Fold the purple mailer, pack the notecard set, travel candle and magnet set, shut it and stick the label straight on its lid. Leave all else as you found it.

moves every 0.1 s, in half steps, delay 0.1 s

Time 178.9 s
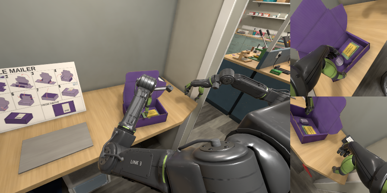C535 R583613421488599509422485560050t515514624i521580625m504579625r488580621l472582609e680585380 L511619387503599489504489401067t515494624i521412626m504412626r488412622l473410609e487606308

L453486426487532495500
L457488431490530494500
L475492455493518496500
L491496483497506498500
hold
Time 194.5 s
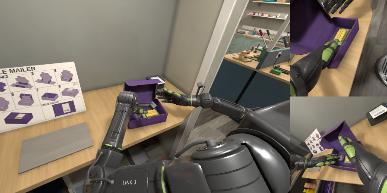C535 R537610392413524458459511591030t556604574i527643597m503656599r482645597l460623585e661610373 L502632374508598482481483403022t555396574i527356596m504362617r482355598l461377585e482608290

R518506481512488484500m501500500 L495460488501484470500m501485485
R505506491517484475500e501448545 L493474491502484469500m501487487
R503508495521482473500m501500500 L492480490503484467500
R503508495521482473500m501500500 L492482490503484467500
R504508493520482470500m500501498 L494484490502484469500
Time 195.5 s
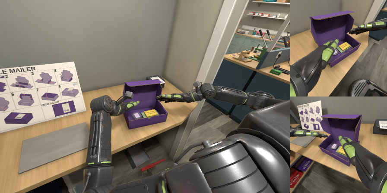C535 R542617387448571453438506579029t556604574i527643597m504654602r482645597l460623585e660592385 L500619369563577498504493400029t555396574i527356596m505347602r482355598l461377585e483611279

R504508493521484473500 L496486491504486470500
R502508492519484472500m500499500 L496486491505484468500
R501510494519484472500m500499501 L497486489504484470500
R501512494521484473500 L497486489504484470500
R501512494521484473500 L496486491504484470500
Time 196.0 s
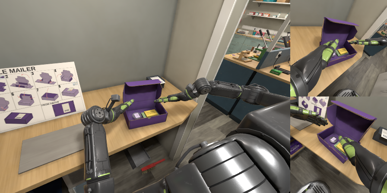C535 R543620385476589462429510570029t556604574i527643597m504654601r482645597l460623585e650585391 L499615368583555511517494402029t555396574i527356596m505347602r482355598l461377585e487616273

R501516494521484473500e455472513 L493486491504484470500
R499518495521482473500 L491486492502484469500
R492528502517484475500 L479488497503486472500
R482544510515486479500 L456488504504490477500
R479556516512490484500 L444492525502494485500
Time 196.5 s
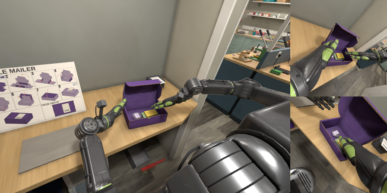C535 R542628386504597477423518561029t556604574i527643597m504654601r482645597l460623585e638579394 L495611367592530525529490405029t555396574i527356596m505347602r482355598l461377585e493620269

R478560517 L447496557
R485556514 L467498560
R496548507 L489496531500498500500
R503532499m500499502 L501496505
Rm499497504r500500499
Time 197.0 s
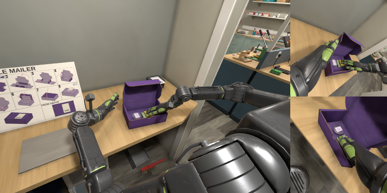C535 R538641390508598483421517559031t556604574i527643597m505658596r482646596l460623585e630584391 L485610377593525527530489405029t555396574i527356596m505347602r482355598l461377585e489617281

Rm499494507r500499501
Rm499493509r500498503
R505514499m499493508r500497503
Rm499492509
Rm499491509r500497502
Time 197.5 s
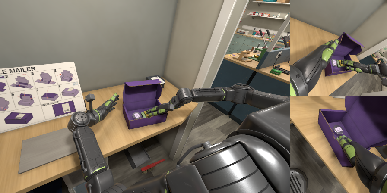C535 R537641390506599485421513560031t556604574i527643597m505656599r482645597l460623585e631585391 L485610377593525527530489405029t555396574i527356596m505347602r482355598l461377585e489617281

Rm499491509r500498502 L502498501
Rm499490509r500497503
Rm498494505
Rm498491507r501498503 L503498499
Rm498494505
Rm498493507 L507498500
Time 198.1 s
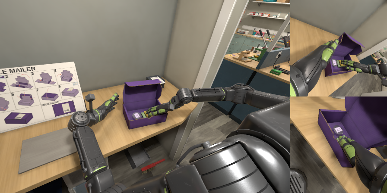C535 R537641390505599485421513560030t556604574i527643597m505656598r482644598l460623585e631585391 L485610377593525527530489405029t555396574i527356596m505347602r482355598l461377585e489617281

Rm498492508r500499501 L523498504500502500500
Rm498492509 L543498509500504500500
Rm498492510 L551498512
Rm498491511 L550496513
Rr500498503 L545494522
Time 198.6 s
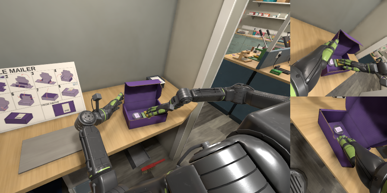C535 R537641390506599485421514560030t556604574i527643597m505656597r482645597l460623585e631585391 L492610379593525526529489405029t555396574i527356596m505347602r482355598l461377585e492619281

Rm498490512 L540494531i500501501m500501501
Rm499488513 L532496540
L525498548
Rm499490511r501499501 L517502550m502502502
L511502548m501502503
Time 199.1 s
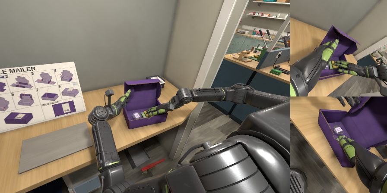C535 R537641390506599485421513560030t556604574i527643597m504656599r482645598l460623585e631585391 L501609387593525526529489405029t555396574i527357597m504347602r482355598l461377585e494620287

L506502529m501501502
Rm498489512
L502500501m501497498
Rm498488513 Lm500497497
hold
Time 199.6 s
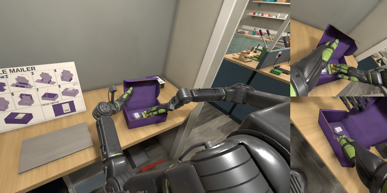C535 R537641390506599485421513560031t556604574i527643597m504656598r482645597l460623585e631585391 L503610394593525526529489405028t555396574i527357597m505349606r482355598l461377585e495619293

Rm499487514
Rm499486515
Rm499485515 L500498496m499497496
Rm499484516 L498496471
L494496448m499496495
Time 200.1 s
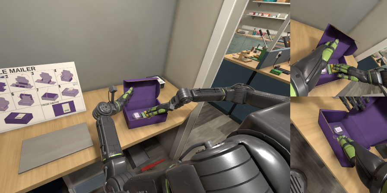C535 R537641390505599485421513560030t556604574i527643597m505656599r483645598l460623585e631585391 L503610393593525526529489405028t555396574i527357597m505349605r482355598l461377585e495620292

Rm498484516r500499501 L484498437m500495494
L471496439
Rm498483516 L456486441
L443470447500502504500m500501502
Rm499483516 L442452461496506514500m500503503
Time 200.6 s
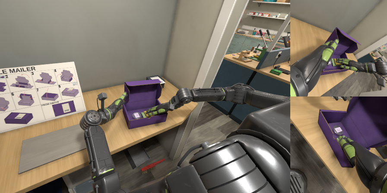C535 R537641390505599485421513560030t556604574i527643597m504655600r482644598l460623585e631585391 L494608377593526526529489405030t555396574i527357597m504344598r482355598l461377585e492620280

Rm499483516 L448438474495510525500
Rr500500499 L460436485493510531500m500502502
Rm499482516 L469438493494510534500
L473440498493512535500
Rm499482517r500501500 L478446501494512534500
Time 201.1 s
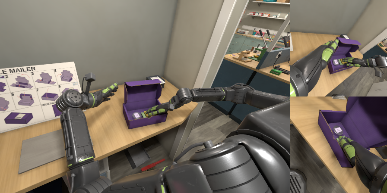C535 R537641390505599486421513560029t556604574i527643597m504654601r482644598l460623585e631585391 L481593372585550516524492403029t555396574i527357597m504347602r482355598l461377585e478606281

L489456510494510534500
L500470519493510535500
Rm500481517 L511482528493510535500
L518490532494512534500
L524494535494512534500
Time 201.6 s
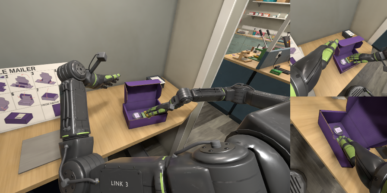C535 R537641390505599486421513560030t556604574i527643597m504654601r482645598l460623585e631585391 L480586376566575504516492402029t555396574i527357597m504347602r482355598l461377585e471593290

L524496538494510534500
L525496536495510536500
L525496536495510536500
L525498536494510534500
L525498536494510534500
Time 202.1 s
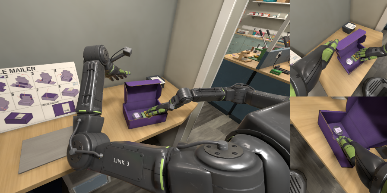C535 R537641390505599486421513560029t556604574i527643597m504654602r482645598l460623585e631585391 L484586385538592494509490401029t555396574i527357597m504347602r482355598l461377585e471585303

L527500537494510534500
L535502539494510534500
Rm499481516 L555510544496508526500
L568516545498506515500
L550512530499504509500
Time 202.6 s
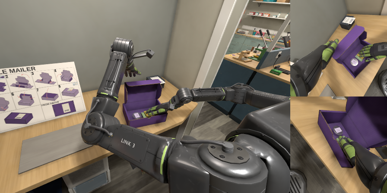C535 R537641390505599486421513560029t556604574i527643597m504653602r482645598l460623585e631585391 L494589396511598487504486401029t555396574i527357597m504347602r482355598l461377585e476580316

Rm499481517
hold
hold
L501500498
hold
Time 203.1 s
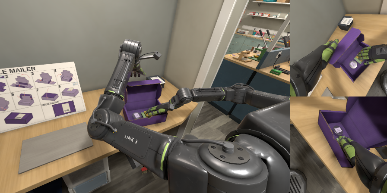C535 R537641390505599485421513560029t556604574i527643597m504654601r482645598l460623585e631585391 L498590399508599486503486401029t555396574i527357597m504347602r482355598l461377585e479580320

hold
Rm499480518 L503500499
Rm499480518 L503500499
hold
hold
L509512501
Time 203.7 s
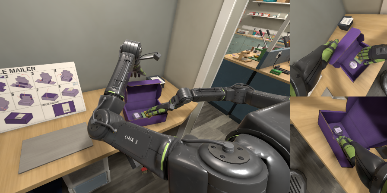C535 R537641390505599486421513560029t556604574i527643597m504654601r482645598l460623585e631585391 L498590399508599486503486401029t555396574i527357597m504347602r482355598l461377585e479580320

L517524499
Rm499480518 L518528492500502500500
L516522484
L515516474
L515510467
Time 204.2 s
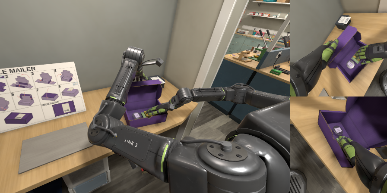C535 R537641390505599486421513560029t556604574i527643597m504654602r482645598l460623585e631585391 L502596397508599487502487401029t555396574i526356596m504347602r482355598l461377585e479584318

L514510464
R511512493 L514508464
R514480488e491478507 L513510466
R515446479492502490500e493464512 L512508468
R511436462499506497500m500482513 L509506477i500503503
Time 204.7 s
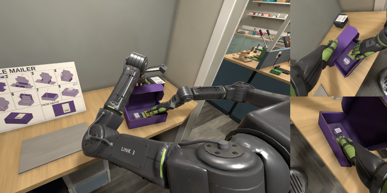C535 R538637389507598484421515560023t556604574i527643597m504642613r482645598l460623585e631584392 L505599388508599487502487401030t555396574i527355594m504347602r482355598l461377585e477588312

R503442444508508507500m500502498 Li500503504
R498464433512512514500m501514489 Li500504504
R493482429515514518500m501516487 Li500504505
R493492426517514519500m501511490
R491494425517514522500m500508492 L505500496
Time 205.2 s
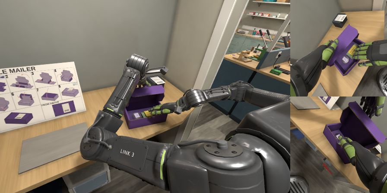C535 R537627373495600494427500568026t556604574i527643597m504647608r482645598l460623585e629582392 L505599386508599487502487401029t555396574i527356596m504347602r482355598l461377585e476589310

R491492425517516522500e455530478 L507506483
R490490431517514519500 L514516469i499503504
R474474457514510515500 L515520463
R463462485510508511500 L515520463
R472472500504504505500 L513522466i500504504
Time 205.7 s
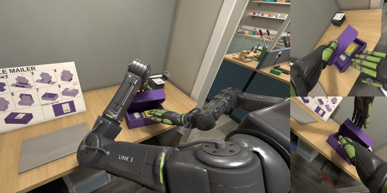C535 R531623359478597511438477575029t556604574i527643597m504654602r482645598l460623585e617589386 L508602380508599487502487401029t555396574i527356597m504347602r482355598l461377585e475592306

L514526469i500505504
R503496499 L516528470
L515528471i500501501
Rm500503496 L509520480i501503504
Li502504505
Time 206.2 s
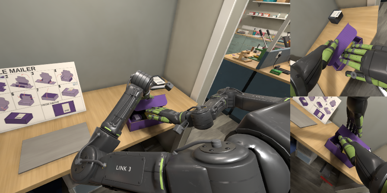C535 R529621358477597511439477575027t556604574i527643597m505649608r482645598l460623585e613589385 L510609372508599488503488401030t555396574i525354593m504347602r482355598l461377585e474595297

Rm499506492
Rm499507491 Li503507508
Rm499507492
R506490494m499509490 Li503507508
R509484485m499510490 Li503508509
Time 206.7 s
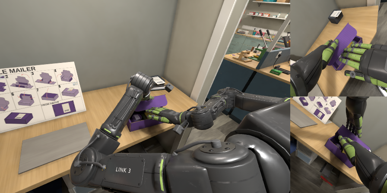C535 R529621358477597511439477575026t556604574i527643597m505648607r482645598l460623585e613589385 L510609372509599488503488401031t555396574i526354593m504347602r482355598l461377585e474596296

R507486488m499509490 L510508494496496500500
L517510494496490500500i502508509
Rm499508490 L517514491495492501500i502509510
R501498505m499507491 L511516490
R504504509502498501500m499508490 L510518487i502510511
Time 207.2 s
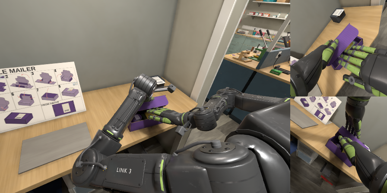C535 R530619356477597511439477575028t556604574i527643597m504651606r482645598l460623585e612589384 L512610372509599490510489401031t555396574i527354593m504346601r482355598l461377585e475597296

R505510515502494501500m499508489 L510518487
R506512517501492503500e527494514 L509516489i502511512
R506510517501492503500m498510486 L507512492
R505502515m498512484 Li503512513m500502502
R502496508m497512483 Li503513514
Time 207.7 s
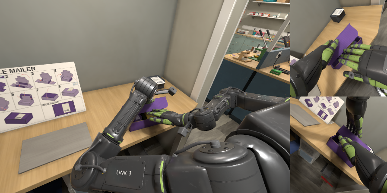C535 R531623358476597509434477571026t556604574i527643597m506648609r483645598l460623585e617589386 L512612370509599491510490401031t555396574i526354593m504346601r482355597l461377585e475598294

R501494505m497512482r500501499 Li503513514m500502502
Rm496513482 Li502514515m500502502
R501492505m496513481r500500499 Li502514514m500502502
R504490500m496513480 Lm500502503
R507486492m496512481r500499500 Lm500502503
R510484487 Li502514513m500501502
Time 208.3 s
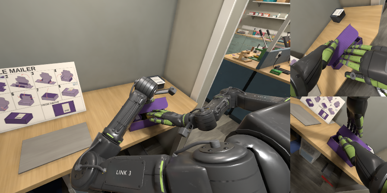C535 R532623357477597509433477571027t556604574i527643597m506650606r483645597l460623585e617589386 L512612371509599491510490401029t555396574i527355596m504347603r482355597l461377585e475598294

R510486487m495510484 Li502515513
R506490494m495512482r500499501
Rm495513481r500499502 Lm500499498
Rm495510487r500499502 Li501511511
R501494505r500499502
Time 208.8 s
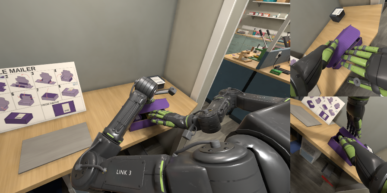C535 R533622354476597510433476571029t556604574i527643597m505653599r483647595l460623585e616589386 L513612370509599490510489401028t555396574i527358598m504348603r482355597l461377585e475598295

Rm494509490r500498503 Lm500499499
R504496498r500497503 Li501512511
R509498489m494508490r499498503 Li501511510
R512498484r500497504 Li501511510
R513498482r500499500
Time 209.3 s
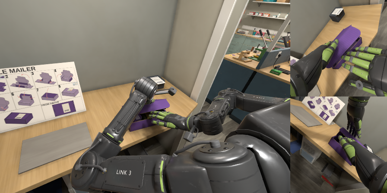C535 R534622352476596510434476571031t556604574i527643597m502658595r482645598l460623585e615590385 L513613370509599489509488401027t555396574i528361602m504347602r482355597l461377585e475598295

R510500483m502497506r500500499 Li500506505
Rm504493511r500501498 Li499504503
Rm504493511 Li499502501
Li499500500
Li499498499
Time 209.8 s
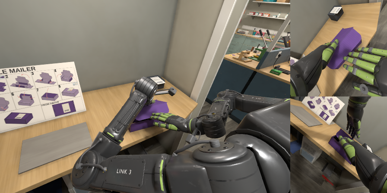C535 R535622350475596510434476571030t556604574i527643597m503654601r482645597l460623585e614591384 L513613370509599487508486401024t555396574i528367607m504347602r482355597l461377585e475598295

Li498498498
R504498498 Li498497497
Li499497497
Li499496496
Li500496496
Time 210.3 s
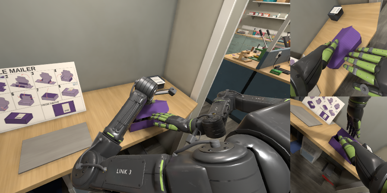C535 R535622349475596510434476571029t556604574i527643597m504654602r482645597l460623585e614591384 L513613370509599487508486401027t555396574i526361602m504347602r482355597l461377585e475598295

Li500496496
Li501497497
Li501498498
R501498503
R495498516e505488508 Li501499499
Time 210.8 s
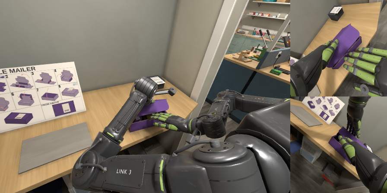C535 R535622349476596510434476571029t556604574i527643597m504654602r482645597l460623585e614591384 L513613370509599487509486401030t555396574i526354595m504346602r482355597l461377585e475598295

R490496529e509482512
R487496534 Li501500500
R486498531 Li501501501
R493506519 Lm500501501
R498514511 Li501501501
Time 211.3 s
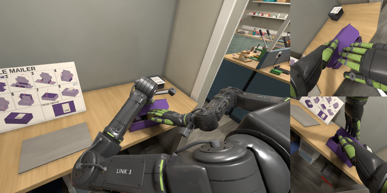C535 R531622357476596510434476571029t556604574i527643597m504654602r482645597l460623585e616589386 L513613370509599487509486401031t555396574i527354594m504346601r482355597l461377585e475598295

R500520507m501501499 Li501502502
R498520508 Li500503503
R498520508m500501499 Li500504503m500501501
R499518509m500501499 Li500504504
R498518511 Li500503503
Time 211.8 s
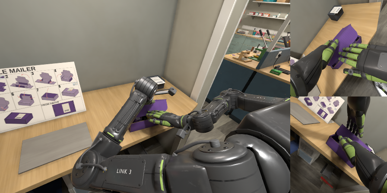C535 R530627359475596510434476571030t556604574i527643597m504655600r482645597l460623585e618591386 L513613370509599487508486401029t555396574i527356596m504347602r482355597l461377585e475598295

R496518511m500499501 Li500504504m500499500
R496516511 Li500503503
R497514512m500498501e503496502
Rm499499500 Li499501502
Rm499497502
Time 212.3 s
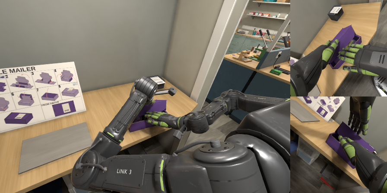C535 R529632363475596511434475571030t556604574i527643597m505654600r482645597l460623585e620592386 L513613370509599487508486401028t555396574i527359598m504346602r482355597l461377585e475598295

R502500501
hold
Rm498499501 L504500498i499500500
R503502499 L505504491
R501506498 L506506485i500499500
